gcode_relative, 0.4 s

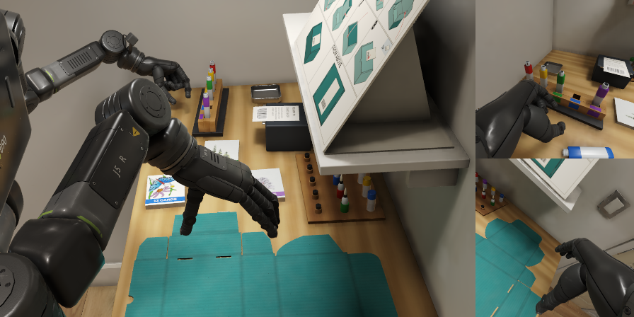R 407 -199 262, 0 0 -100, 100 0 0, 96, tips 15 -12 123, 21 106 124, 4 106 125, -13 107 122, -28 104 102. L 331 607 65, 38 -51 -77, -84 -54 -6, 18, tips 15 -24 124, 15 -70 126, 7 -44 74, -10 -40 66, -21 -39 59. Base. Camera 384 -881 807, 5 84 -54, 99 -9 -5

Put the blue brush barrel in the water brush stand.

T1 G91 G1 X-0.7 Y-0.1 Z0.2
T2 G91 G1 X-5.4 Y-8.5 Z1.4 A0.7 B0.8 C-2.5 S18.2
M100 (base) 0.8 0.3 0.0
